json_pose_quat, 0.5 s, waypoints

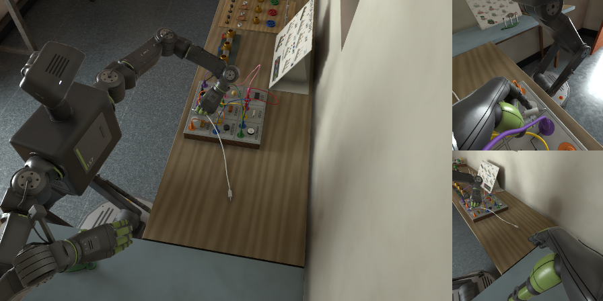R 323 -279 378, -31 38 -87, 77 64 1, 96, tips 15 -12 123, 21 106 124, 4 106 125, -13 107 122, -28 104 102. L 277 440 75, -44 6 -90, 13 99 1, 2, tips 16 -35 123, 16 -60 125, 6 -44 65, -10 -42 58, -21 -41 52. Base. Camera 722 -526 1247, -18 56 -81, 94 34 2
{"right": {"position": [0.323, -0.279, 0.378], "rotation": [0.231, -0.410, -0.875, -0.111], "gripper": 0.096, "thumb": [0.015, -0.012, 0.123], "index": [0.021, 0.106, 0.124], "middle": [0.004, 0.106, 0.125], "ring": [-0.013, 0.107, 0.122], "little": [-0.028, 0.104, 0.102]}, "left": {"position": [0.277, 0.440, 0.075], "rotation": [0.226, -0.060, -0.972, -0.018], "gripper": 0.002, "thumb": [0.016, -0.035, 0.123], "index": [0.016, -0.060, 0.125], "middle": [0.006, -0.044, 0.065], "ring": [-0.010, -0.042, 0.058], "little": [-0.021, -0.041, 0.052]}, "base": [0.000, 0.000, 0.000]}

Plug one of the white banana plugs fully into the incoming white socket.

{"right": {"rotation": [0.230, -0.410, -0.875, -0.112]}, "left": {"position": [0.278, 0.437, 0.079], "rotation": [0.217, -0.060, -0.974, -0.014], "gripper": 0.000, "thumb": [0.016, -0.040, 0.122], "index": [0.017, -0.055, 0.124], "middle": [0.006, -0.044, 0.066], "ring": [-0.010, -0.042, 0.059], "little": [-0.021, -0.040, 0.053]}}
